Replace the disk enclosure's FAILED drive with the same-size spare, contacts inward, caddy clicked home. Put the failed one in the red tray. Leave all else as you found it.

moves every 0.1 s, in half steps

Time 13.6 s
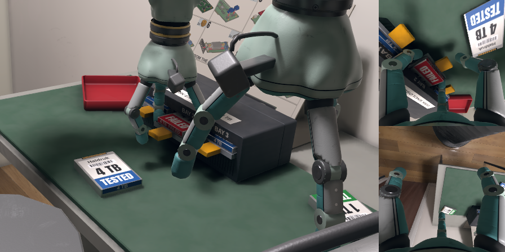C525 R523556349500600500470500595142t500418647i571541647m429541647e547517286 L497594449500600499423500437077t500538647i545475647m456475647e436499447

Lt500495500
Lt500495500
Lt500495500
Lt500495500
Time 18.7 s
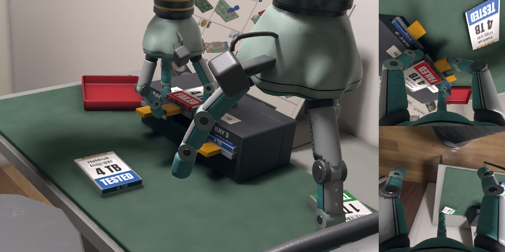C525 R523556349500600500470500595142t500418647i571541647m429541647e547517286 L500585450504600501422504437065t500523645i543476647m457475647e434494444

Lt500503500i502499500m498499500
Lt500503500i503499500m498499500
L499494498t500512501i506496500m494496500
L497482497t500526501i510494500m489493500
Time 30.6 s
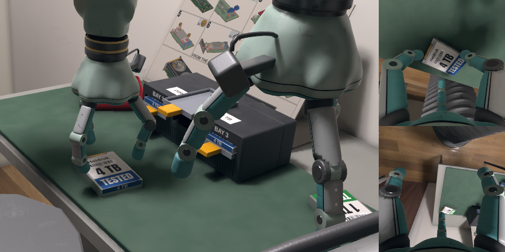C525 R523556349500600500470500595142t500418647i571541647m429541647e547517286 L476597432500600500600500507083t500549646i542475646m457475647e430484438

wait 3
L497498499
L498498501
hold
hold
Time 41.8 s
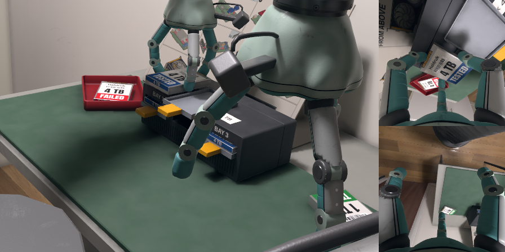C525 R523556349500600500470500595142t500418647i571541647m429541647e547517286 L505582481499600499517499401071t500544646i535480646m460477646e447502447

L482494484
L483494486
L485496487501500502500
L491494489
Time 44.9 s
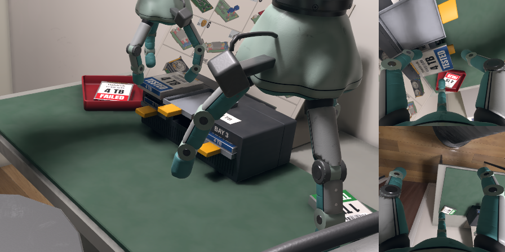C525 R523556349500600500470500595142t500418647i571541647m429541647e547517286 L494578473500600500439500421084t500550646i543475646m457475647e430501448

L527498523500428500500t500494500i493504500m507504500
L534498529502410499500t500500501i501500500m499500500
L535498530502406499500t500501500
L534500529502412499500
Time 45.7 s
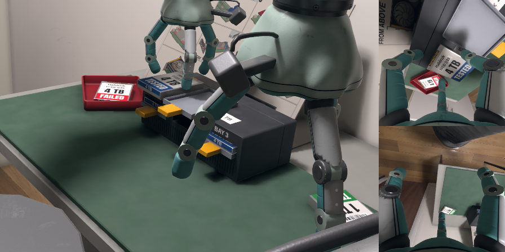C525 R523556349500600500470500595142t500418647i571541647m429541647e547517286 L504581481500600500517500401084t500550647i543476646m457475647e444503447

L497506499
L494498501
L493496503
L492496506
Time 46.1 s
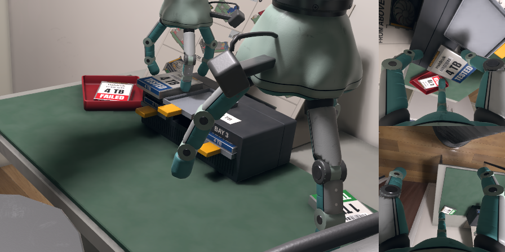C525 R523556349500600500470500595142t500418647i571541647m429541647e547517286 L503581482500600500517500401084t500550647i543476646m457475647e443503448

L490496507
L490496507
L490496507
L490498502
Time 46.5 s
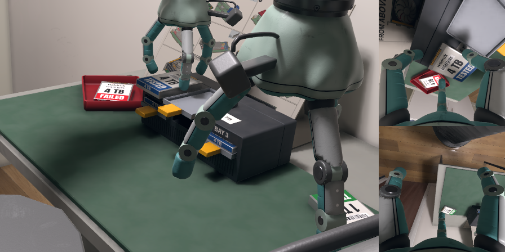C525 R523556349500600500470500595142t500418647i571541647m429541647e547517286 L503581483500600500517500401086t500553647i543476646m457475647e443503448

L491500495t500496500
L490500487
L488502483
L488502483
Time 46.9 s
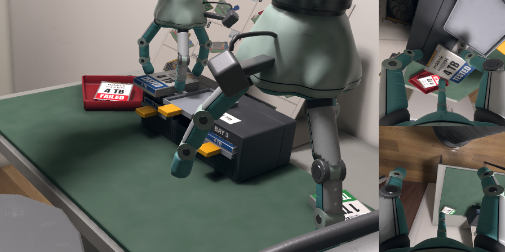C525 R523556349500600500470500595142t500418647i571541647m429541647e547517286 L501582482500600500517500401083t500549647i543476646m457475647e441503448

L490502487t500501500
L493498490
L493498494
Le500510504
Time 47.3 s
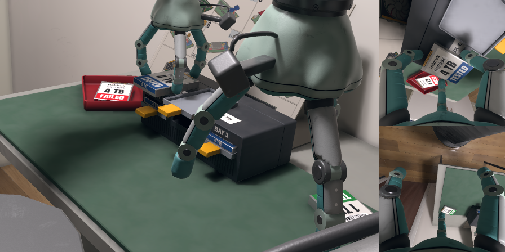C525 R523556349500600500470500595142t500418647i571541647m429541647e547517286 L500583481500600501517501401084t500550647i543476646m457475647e439503448

L496498495
hold
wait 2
L498496495t500495500i495502500m504502500
L495498493498502501500
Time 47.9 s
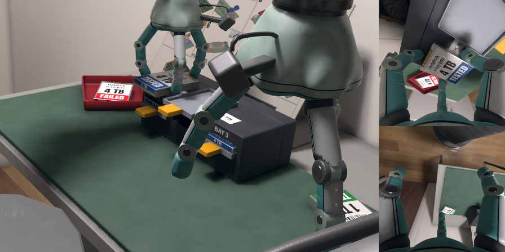C525 R523556349500600500470500595142t500418647i571541647m429541647e547517286 L500583480500600500517500401082t500549647i543476646m457476647e439504449

Lt500495500m504502500
Lt500501500i496502500m499500500
Lt500501500i496502500m499500500
L498496496t500499500i499501500m501501500
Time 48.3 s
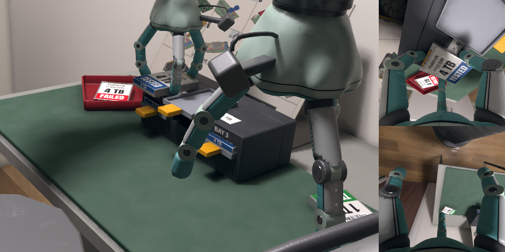C525 R523556349500600500470500595142t500418647i571541647m429541647e547517286 L499583480500600499516500401077t500547647i538478646m458476647e438504449

Lt500491499i492505499m510506499
Lt500485497i484509496m519511496
Lt500481496i479512494m523513494
Lm522513494
L498488496
L498478496m521514494
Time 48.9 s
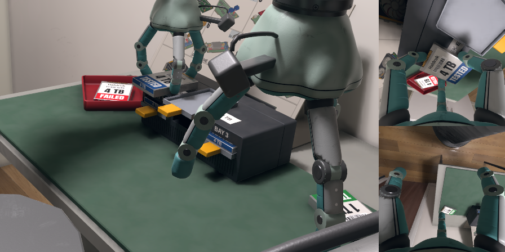C525 R523556349500600500470500595142t500418647i571541647m429541647e547517286 L499583480499600499516500401071t500544646i536479646m461476646e438504449

L498458496
L498446495499500498500
L507450486
L518466472496500500500
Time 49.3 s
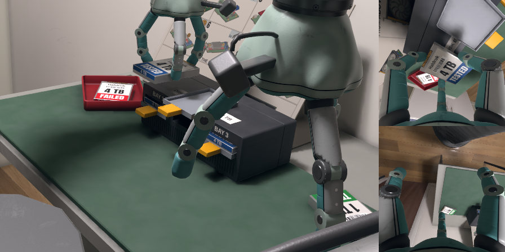C525 R523556349500600500470500595142t500418647i571541647m429541647e547517286 L499576480500600499516499401071t500544646i536479646m461477646e438501448

L539486450493500499500
L554498433489500500500
L559506426488500499500
L556504428489500500500
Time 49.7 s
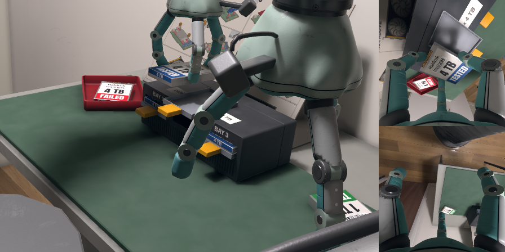C525 R523556349500600500470500595142t500418647i571541647m429541647e547517286 L506575472500600495516495401071t500544646i536479646m461477646e444499446

L541502445
L525500463496498500500
L512498482
L504496489
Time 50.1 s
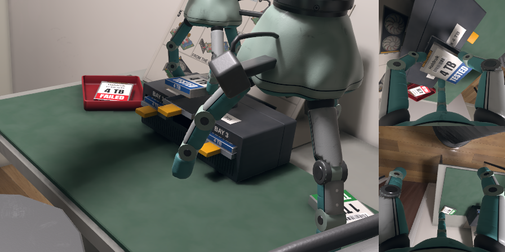C525 R523556349500600500470500595142t500418647i571541647m429541647e547517286 L514576463500600490517490402071t500544646i536479646m461477646e449499445

hold
L500496496
hold
hold
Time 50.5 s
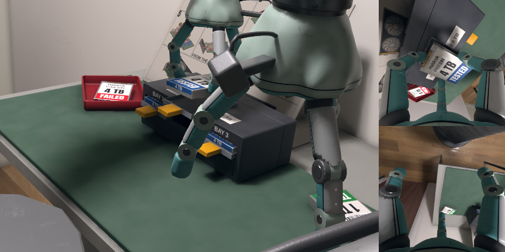C525 R523556349500600500470500595142t500418647i571541647m429541647e547517286 L514576462500600490517490402071t500544646i536479646m461477646e449499444

L498494496
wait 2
Li480510494m520515494
L498498496
L499506498
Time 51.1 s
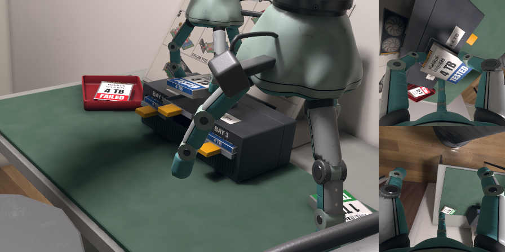C525 R523556349500600500470500595142t500418647i571541647m429541647e547517286 L514576462500600490517490402071t500544646i535479646m460477646e449499444

L502514499
L502516499
L501514497
L498510496
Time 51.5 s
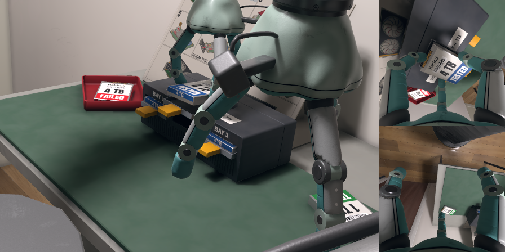C525 R523556349500600500470500595142t500418647i571541647m429541647e547517286 L515579462500600490517490402071t500544646i535479646m460477646e450500445

L497506497t500483497i482511495
L496500502
L499498507
L500496504503498501500
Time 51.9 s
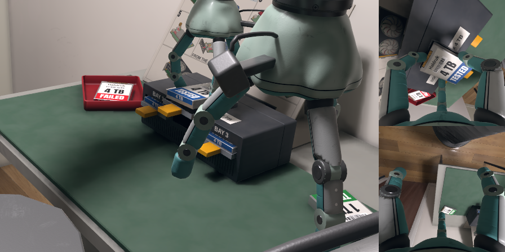C525 R523556349500600500470500595142t500418647i571541647m429541647e547517286 L515580463501600490517490402071t500544646i535479646m460477646e450501445

L500498500507498501500
L499500494513500501500
L499500492518500501500
hold
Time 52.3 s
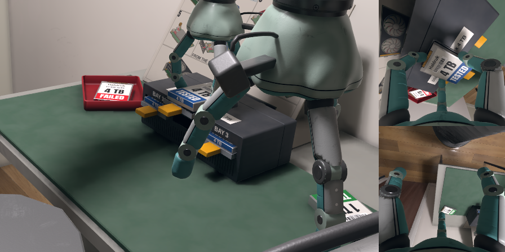C525 R523556349500600500470500595142t500418647i571541647m429541647e547517286 L515581463500600496517496402071t500544646i535479646m460477646e451500444

L498496495509500500500
hold
hold
hold
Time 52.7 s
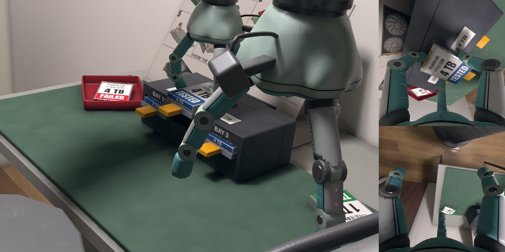C525 R523556349500600500470500595142t500418647i571541647m429541647e547517286 L515581463500600500517500402071t500545647i535479646m460477646e451499444

Lt500487498i486509497m516510497
Lt500496499i495503499m506504499
Lt500501500i501500500m499500500
Lt500502500i502499500m498499500
Lt500503500i502498500m497499500
L498492496t500504500i503498500m497498500
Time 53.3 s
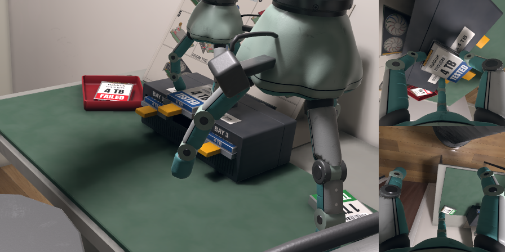C525 R523556349500600500470500595142t500418647i571541647m429541647e547517286 L515581463500600500517500401077t500548647i537478646m458476646e451499444

L498480496t500508500i509495500m493496500
L496470495500502500500t500506500m496497500
L490468491500516500500t500503500i507496500
L482474484500534500500
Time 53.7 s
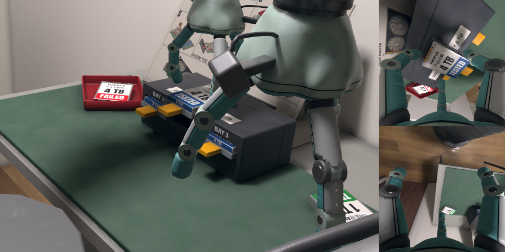C525 R523556349500600500470500595142t500418647i571541647m429541647e547517286 L515578463500600500515500401091t500554647i545474646m453473647e450497443

L473486477500562500500
L469496474500586500500
L469502474500602500500e469512514
L471504473500606500500
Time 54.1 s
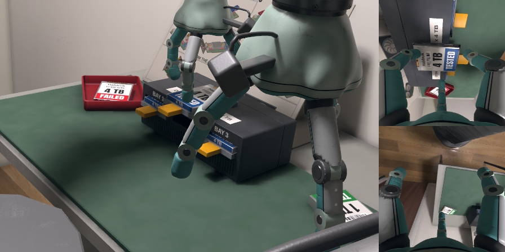C525 R523556349500600500470500595142t500418647i571541647m429541647e547517286 L510577459500600500462500407092t500554647i547473646m453473647e444496444

L471502473499600498500
L467504471500588500500
L459512466500560500500
L455522461
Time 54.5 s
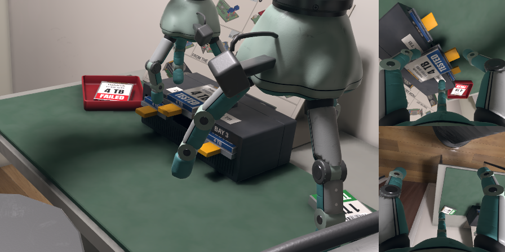C525 R523556349500600500470500595142t500418647i571541647m429541647e547517286 L504579454500600500423500436092t500554647i547473646m453473647e437498446

L463528470
L479528483
L492520492
L498512496
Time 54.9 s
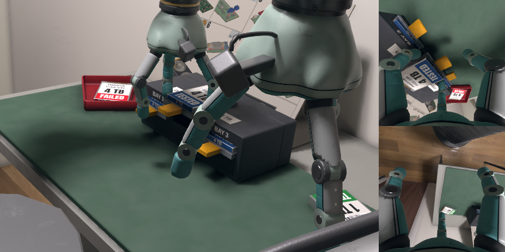C525 R523556349500600500470500595142t500418647i571541647m429541647e547517286 L500584451500600500423500437092t500554647i547473646m453473647e434500447

L498504496500500500500
hold
hold
hold
hold
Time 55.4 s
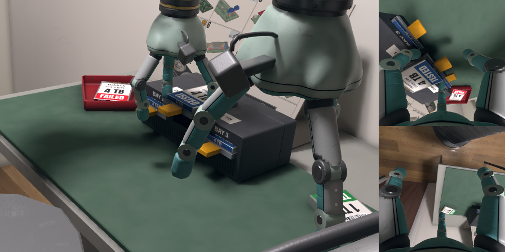C525 R523556349500600500470500595142t500418647i571541647m429541647e547517286 L500584451500600500423500437092t500554647i547473646m453473647e434500448

L497500499t500496500i496503500m504502500
L497502499t500495500i495503500m504503500
L497502499t500495500m504503500
Lt500495500i499500500m504503500
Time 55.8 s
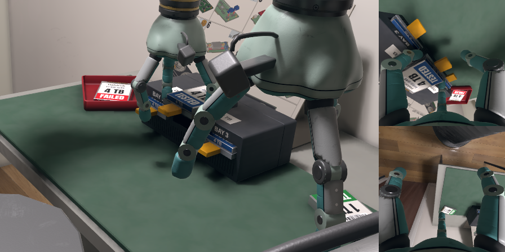C525 R523556349500600500470500595142t500418647i571541647m429541647e547517286 L500585451500600500423500437084t500549647i544475646m456475647e434501448

Lt500495500m501500500
Lt500495500m500499500
Lt500495500
Lt500495500
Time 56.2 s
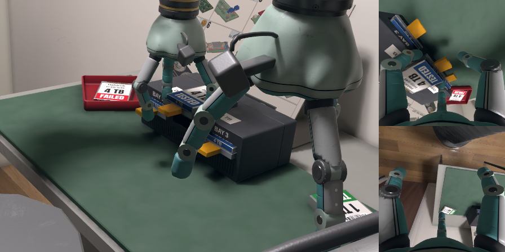C525 R523556349500600500470500595142t500418647i571541647m429541647e547517286 L500585451500600500423500437081t500544647i544475646m456474646e434501448

Lt500495500
Lt500495500
Lt500495500
Lt500495500
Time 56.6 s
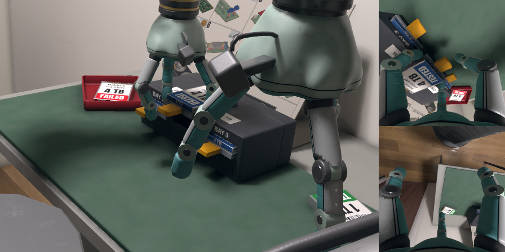C525 R523556349500600500470500595142t500418647i571541647m429541647e547517286 L500585451500600500423500437076t500537647i544474646m456474646e434501448

Lt500495500
Lt500495500
Lt500495500
Lt500495500
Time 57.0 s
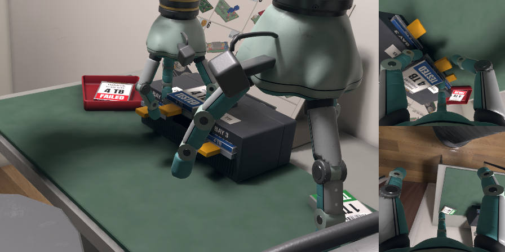C525 R523556349500600500470500595142t500418647i571541647m429541647e547517286 L500585451500600500423500437073t500531647i544474646m456474646e434501448

Lt500495500
Lt500495500
Lt500495500
Lt500495500
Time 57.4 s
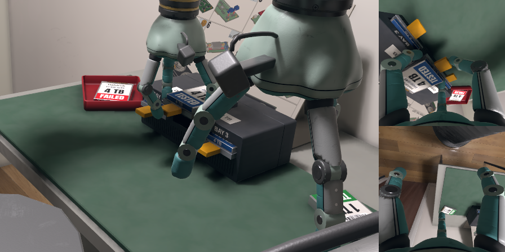C525 R523556349500600500470500595142t500418647i571541647m429541647e547517286 L500585451500600500423500437068t500524647i544474646m456474646e434501448

Lt500497500
Lt500495498i491505500m509505500
Lt500489495i482511498m518511498
Lt500484492i476514495m524514495
Lt500485493
Li478511495
Lm522511495
L497496497
L495490493503500497500
L489484490506500493500
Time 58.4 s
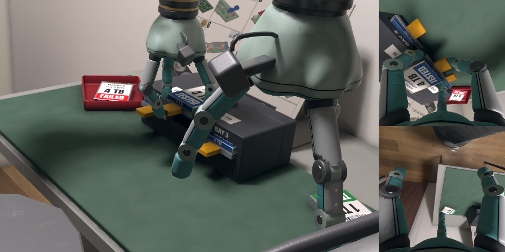C525 R523556349500600500470500595142t500418647i571541647m429541647e547517286 L500585451501600500423501437062t500522646i542477646m458476647e433501448

L475478478506500493500
L461478465
L443482451
L432486440
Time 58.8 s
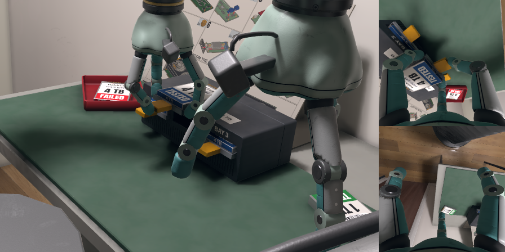C525 R523556349500600500470500595142t500418647i571541647m429541647e547517286 L494582446504600503423505437062t500521645i542476646m458476647e425500448

L426492436500498500500e437516501
L430496439
L445512454
L466528471t500488495i477511495m523511495
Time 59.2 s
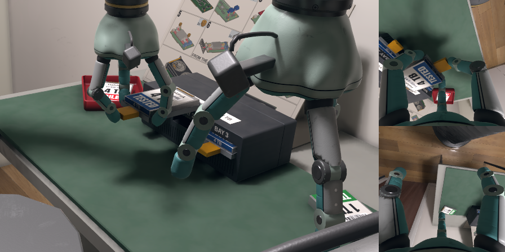C525 R523556349500600500470500595142t500418647i571541647m429541647e547517286 L483582436504600503423505436062t500521645i542476646m458476647e414503448

L489548490
L503558501
L510550507
L507534506
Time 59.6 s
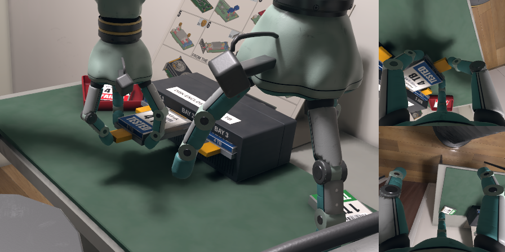C525 R523556349500600500470500595142t500418647i571541647m429541647e547517286 L482592436503600502423504436062t500521645i542476646m458476647e416508450

L505514502
L502504499
hold
L499498498
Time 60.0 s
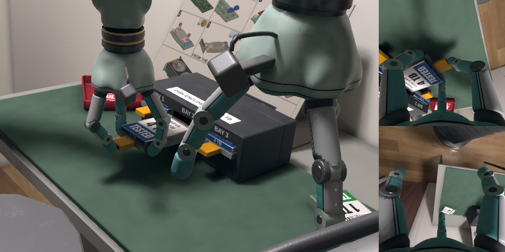C525 R523556349500600500470500595142t500418647i571541647m429541647e547517286 L483594436504600502423504436062t500521645i542476646m458476647e417509451

L499498498502500499500
Li476510495m523510495
hold
hold
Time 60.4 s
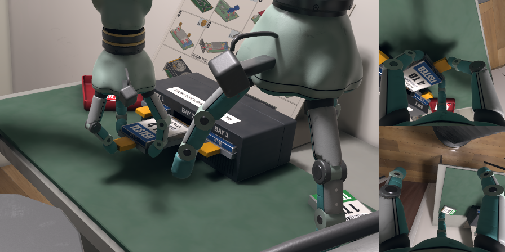C525 R523556349500600500470500595142t500418647i571541647m429541647e547517286 L483595437504600503423505436062t500521645i542476646m458476647e418509451

hold
L501494502501500497500
L507494506501502497500
L510494509
L510496509
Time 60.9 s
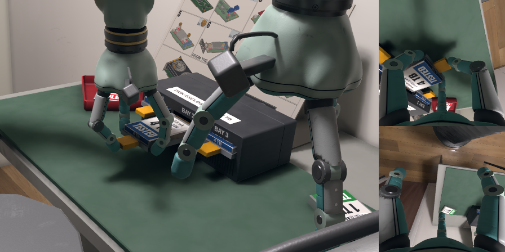C525 R523556349500600500470500595142t500418647i571541647m429541647e547517286 L484594438504600503423505437062t500521645i542476646m458476647e418509451

L510496509
L510494507501500497500t500489496m524509495
hold
hold
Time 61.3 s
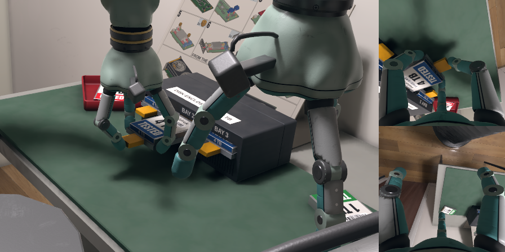C525 R523556349500600500470500595142t500418647i571541647m429541647e547517286 L486594439505600503423506437062t500521646i542476646m458476647e419508451

hold
hold
L510496507
L522496516
L536496528
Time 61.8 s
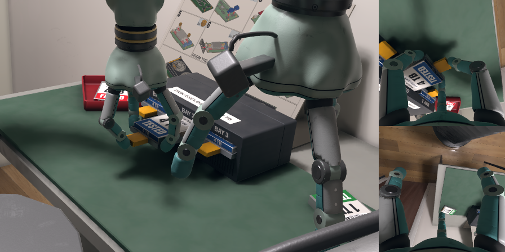C525 R523556349500600500470500595142t500418647i571541647m429541647e547517286 L488594441505600503423506437062t500521646i542476646m458476647e421508451

L542496532
L540496533
L534494527
L520494515
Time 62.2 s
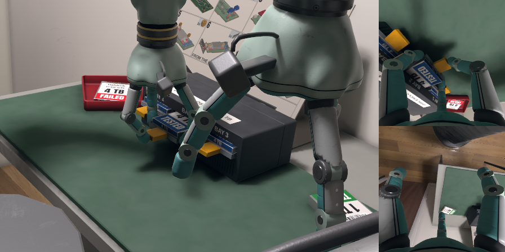C525 R523556349500600500470500595142t500418647i571541647m429541647e547517286 L495594447505600503423506437062t500521646i542476646m458476647e427507451

hold
hold
hold
L499496498500500500500t500492497i481507497m518507497
Lt500497499i494503499m506502499
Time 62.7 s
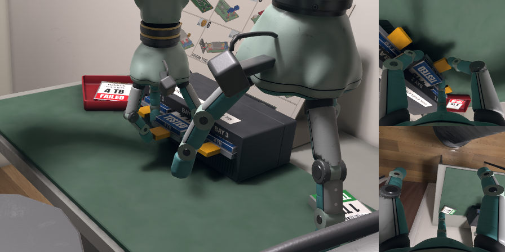C525 R523556349500600500470500595142t500418647i571541647m429541647e547517286 L496594447505600503423506437063t500521646i542476646m458476647e429506450

Lt500501500i501500500m499500500
Lt500502500i502499500m498499500
L497494497t500503500i502499500m498499500
L496494495t500504500i503498500m497498500
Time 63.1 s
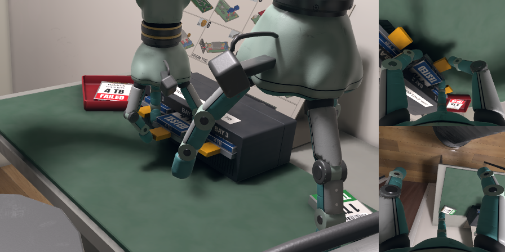C525 R523556349500600500470500595142t500418647i571541647m429541647e547517286 L496594448505600503423505437067t500523646i544474647m456475647e429506450

L489496490502500499500t500521501i509495500m491494500
L482498484503500497500t500529501i512493500m488493500
L479500481505500496500t500524500i508496500m492496500
L479500483i502499500m499499500
